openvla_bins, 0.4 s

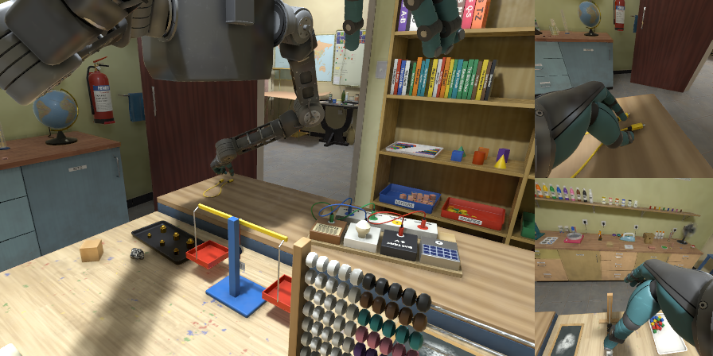R 128 -144 340, 37 78 51, 53 27 -81, 96, tips 15 -12 123, 21 106 124, 4 106 125, -13 107 122. L -177 -23 1517, 32 61 73, 82 21 -53, 12, tips 15 -27 124, 15 -66 125, 6 -44 74, -10 -41 66. Base. Camera 539, 2 -94 -33

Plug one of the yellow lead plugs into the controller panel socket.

128 128 128 128 128 128 255 128 128 128 128 128 128 128 128 128 128 128 128 122 127 132 128 128 128 34 128 128 128 128 128 128 128 128 128 128 128 128 128 128 128
